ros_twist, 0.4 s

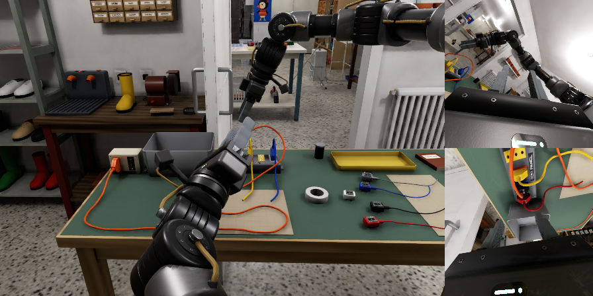R 549 -644 1039, 40 2 -92, -19 98 -6, 64. L 469 -223 1151, -19 -90 39, -64 41 64, 40. Camera 364 289 1358, 24 -88 -42, -97 -25 -2

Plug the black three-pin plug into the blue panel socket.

right_twist: {linear: {x: -0.018, y: -0.026, z: 0.096}, angular: {x: -0.11, y: -0.16, z: 0.00}}
right_gripper: {position: 0.064}
left_twist: {linear: {x: 0.000, y: 0.000, z: 0.000}, angular: {x: 0.00, y: 0.00, z: 0.00}}
left_gripper: {position: 0.040}
